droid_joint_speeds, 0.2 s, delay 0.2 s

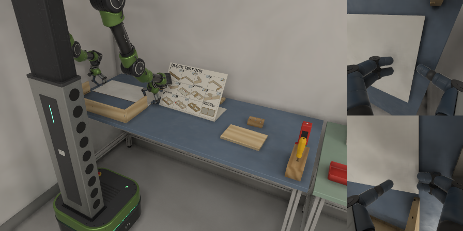R joints 5 14 51 61 -82 65, 499 -116 18, 0 34 -94, 1 -94 -34, 44, tips 0 -31 130, 12 30 130, -12 30 131. L joints 18 19 52 -21 -66 -100, 533 357 18, 1 -34 -94, -1 94 -34, 43, tips 0 31 129, 12 -30 130, -12 -29 130. Torso joints 757. Base. Camera -919 -1133 905, 75 43 -50, 50 -87 -1

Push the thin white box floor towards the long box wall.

[0.00, 0.04, -0.12, 0.01, 0.04, -0.07, 0.65, 0.000, 0.000, 0.000, 0.000, 0.000, 0.000, 0.000, 0.000, 0.000, 0.00, 0.02, -0.08, -0.01, 0.06, 0.02, 0.66, 0.000, 0.000, 0.000, 0.000, 0.000, 0.000, 0.000, 0.000, 0.000, 0.000, 0.000, 0.000, 0.00]
